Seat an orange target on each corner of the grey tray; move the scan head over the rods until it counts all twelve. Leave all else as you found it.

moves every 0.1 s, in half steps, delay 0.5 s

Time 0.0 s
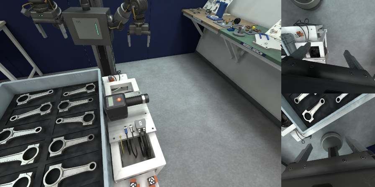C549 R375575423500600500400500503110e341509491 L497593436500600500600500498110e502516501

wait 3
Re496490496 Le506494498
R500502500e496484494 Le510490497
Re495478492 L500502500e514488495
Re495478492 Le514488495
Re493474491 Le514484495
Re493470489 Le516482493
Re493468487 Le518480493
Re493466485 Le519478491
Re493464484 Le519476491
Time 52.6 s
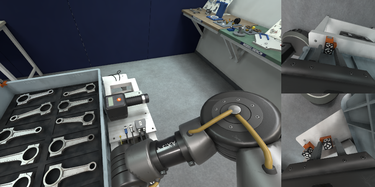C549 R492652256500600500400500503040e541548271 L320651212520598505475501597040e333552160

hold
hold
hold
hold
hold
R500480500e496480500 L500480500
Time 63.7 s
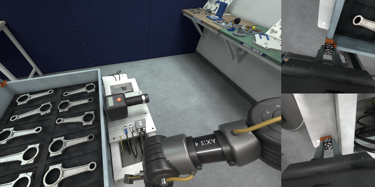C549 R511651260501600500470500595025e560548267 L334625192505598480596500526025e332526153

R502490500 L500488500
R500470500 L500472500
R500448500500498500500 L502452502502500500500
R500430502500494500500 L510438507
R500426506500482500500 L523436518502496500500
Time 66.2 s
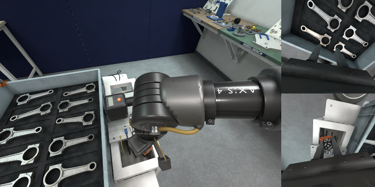C549 R504614283500600500426500433025e558520265 L386603238500600500586500550047e359515186

R490474529500424500500
R493480522500440500500 L500500500
R495484516500458500500
R497490508500476500500
hold
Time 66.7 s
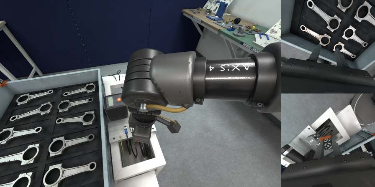C549 R502607291500600500489500401025e552514264 L386603238500600500586500551047e359515186

hold
hold
hold
hold
B499500498
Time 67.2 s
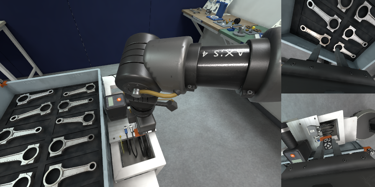C549 R500603295500600500528500404025e549512264 L386603238500600500586500551047e359515186

B497500491
R502500500500498500500 B494500480
L504498500 B491500469
R506500498 B488500460
B485501450
B482501441
R502498498 L502498500 B480501434
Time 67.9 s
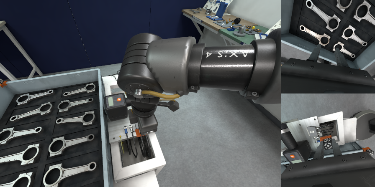C549 R503603294500600500527500404025e550512263 L388603239501600500587499550047e360514187

R504498498502502500500 B478501429
R502498498 L502500500500502500500 B476502422
B475502419
B474502416
B474502417
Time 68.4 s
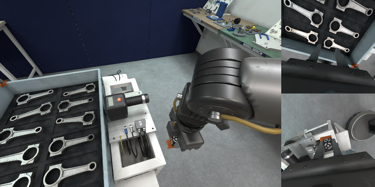C549 R533603282500600500511500401025e573512245 L411603247500600500594500534047e373515199

R498498498 B474502416
B475502418
B476502420
B477502426
B478502432
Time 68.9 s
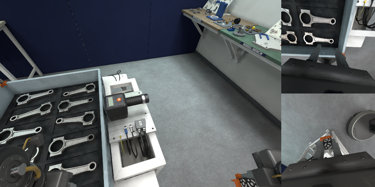C549 R578603250500600500482500402025e605512205 L451603251500600500600500505047e400515215

B481501438
L496498500 B484501447
R498500504 B486501454
B489501465
R498500504 B492501475
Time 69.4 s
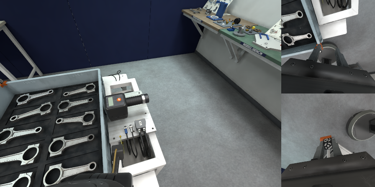C549 R612603206500600500454500411025e625512154 L491603244500600500597500477047e432515224

L496500502 B495501485
R496500506498498500500 L496502502500498500500 B500501492
B508500491
B517500480
R504502500 B527500466
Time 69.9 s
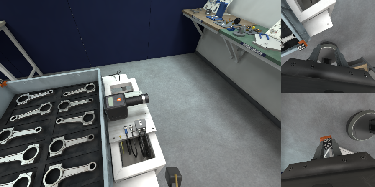C549 R626603176500600500440500420025e630512120 L512602234500600500592500461047e453514224

R508504499 B537499454
R506504498502502502500 L506500500 B546498442
L506500500 B553497434
R502500498 L504500500500502500500 B560496427
L504502500 B565495422
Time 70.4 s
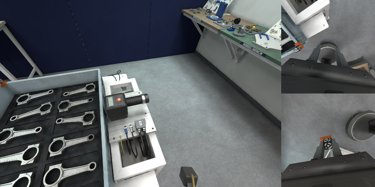C549 R630602173501600500437500422025e631512116 L519602236501600500590500457047e460515227

B568495418
B569495418
B570494416
B568494419
B565495423
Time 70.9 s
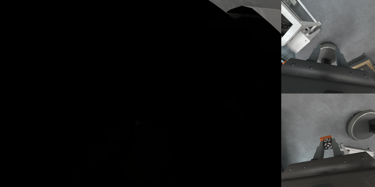C549 R659602161500600500421500439025e647512105 L565602246501600500578499438047e501514250

R500500498 B559496432
B554496437
B547497446
B538498456
R498498502 L496498500 B528498468
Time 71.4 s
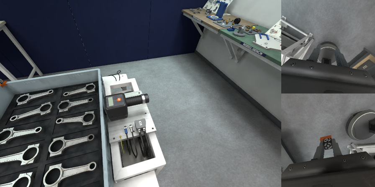C549 R693603135500600500407500464025e664512085 L628603245500600500557500418047e567515267

B518499479
B508499493
R496496504 L494496504 B504499502
R496496504498498500500 B507499508
L500500502500498500500 B513499514
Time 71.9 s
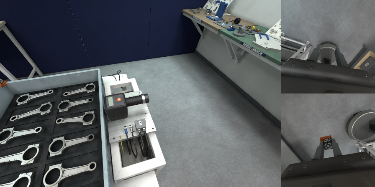C549 R711603113500600501401500484025e673512069 L669603233500600500539500408047e617515267

B519499521
R506504502 L504504502 B525500528
R502502504500500500500 L500502504 B530500535
B535501540
B540501545
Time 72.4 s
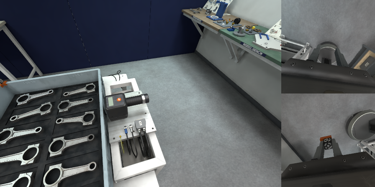C549 R715602113500600500401500484025e677512068 L674602233501600500538500408047e626514267

R502500502 L500500502 B545502552
B550502556
B554503560
B559503564
B563504569
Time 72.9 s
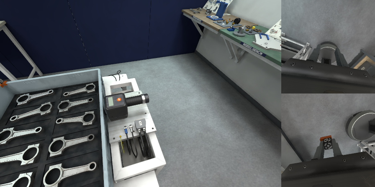C549 R732603135500600500403500474025e696512084 L679603251500600500548500412047e628515278

B565505571
R500500504 B568505575
B571506574
B573506576
L498500502 B575506578
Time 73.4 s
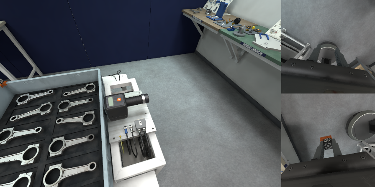C549 R757603182500600500410500455025e731512124 L682602285500600500565500424047e626515300

B576506577
B577506579
B578507579
B578507579
B577506577
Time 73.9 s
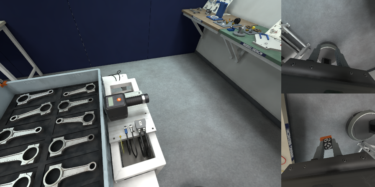C549 R774603251500600500426500433025e764512187 L674603330500600500583500444047e616515329

B576506575
R498496496 B576506576
B574506576
B572506573
B570506570
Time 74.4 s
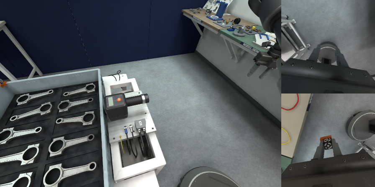C549 R772603329500600500448500414025e780512264 L653603375500600500595500470047e598515358

B567505567
B562505562
B560504560
B556504555
B551503549
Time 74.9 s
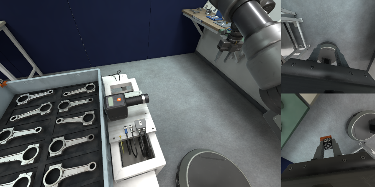C549 R749603399500600500474500404025e775512339 L622603411500600500600500497047e574515379

R502498496 B547503546
B542502540
B537502535
B533502530
L502498498 B528501524
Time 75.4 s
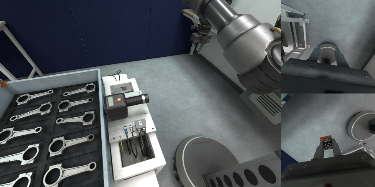C549 R716603450500600500496500400025e754512399 L590603433500600500598500520047e549515391

B522501517
R504498496 L506498500 B516501512
B510501508
hold
L500498496
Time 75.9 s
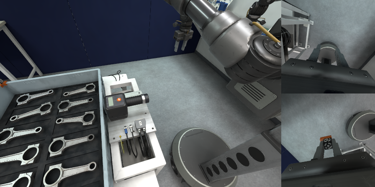C549 R688603478500600500511500401025e733512436 L566603443500600500594500535047e531515396

hold
hold
hold
hold
hold
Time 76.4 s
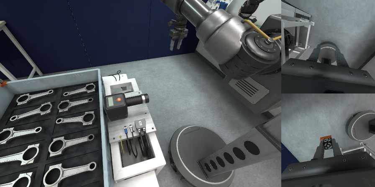C549 R682603485500600500514500401025e726512447 L561603447500600500593500537047e527515399

hold
B500500500
B504500504
B512500512
B523500521
